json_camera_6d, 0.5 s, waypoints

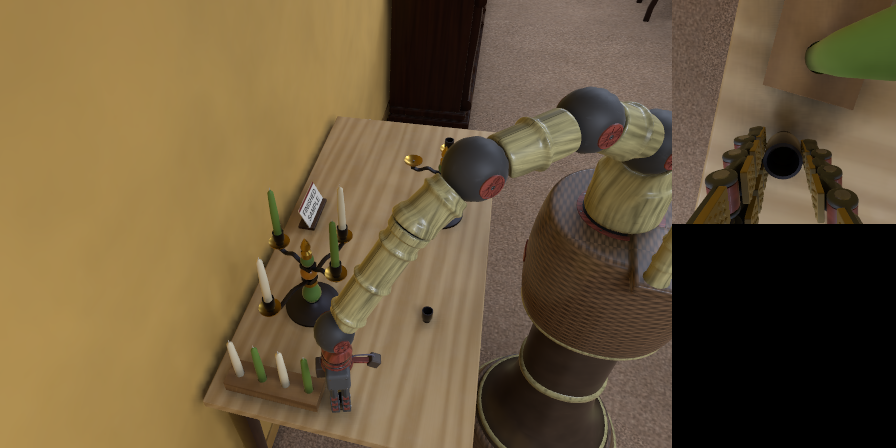R 11 410 1207, 5 71 70, -5 -70 71, 29. Base. Camera 1177, -5 -71 -70
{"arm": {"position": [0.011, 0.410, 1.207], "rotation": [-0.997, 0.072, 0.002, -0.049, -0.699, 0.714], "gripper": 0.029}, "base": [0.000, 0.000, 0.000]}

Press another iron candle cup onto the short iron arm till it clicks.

{"arm": {"position": [0.011, 0.402, 1.202], "rotation": [-0.998, 0.068, -0.002, -0.048, -0.696, 0.717], "gripper": 0.000}, "base": [0.000, 0.000, 0.000]}
